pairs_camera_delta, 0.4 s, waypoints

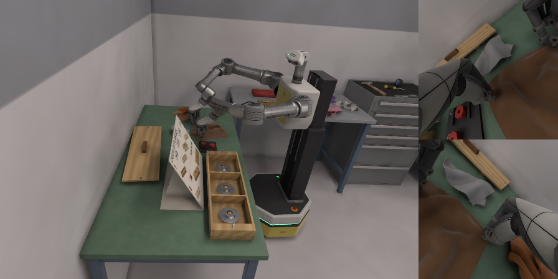R -110 -118 1844, -7 86 51, -93 12 -34, 0, tips 17 42 135, 18 56 136, 7 49 68, -11 47 60. L -51 -25 1697, -7 86 51, 99 -2 17, 0, tips 17 -43 135, 19 -52 135, 7 -49 68, -11 -47 60. Base. Camera 866, 7 -86 -51

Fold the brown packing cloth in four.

R: position x=+8 y=-20 z=-11 rotation rx=+0.0 ry=+0.1 rz=+0.2 grip=+1 thumb thumb_x=+4 thumb_y=+32 thumb_z=-15 index index_x=+5 index_y=-31 index_z=-16 middle middle_x=+0 middle_y=-1 middle_z=+1 ring ring_x=+0 ring_y=+0 ring_z=+0 | L: position x=+8 y=-20 z=-12 rotation rx=-0.1 ry=-0.1 rz=+0.2 grip=+1 thumb thumb_x=+4 thumb_y=-33 thumb_z=-14 index index_x=+5 index_y=+28 index_z=-15 middle middle_x=+0 middle_y=+2 middle_z=+2 ring ring_x=+0 ring_y=+0 ring_z=+0 | base forward=+0 left=+0 turn_left=+0.0
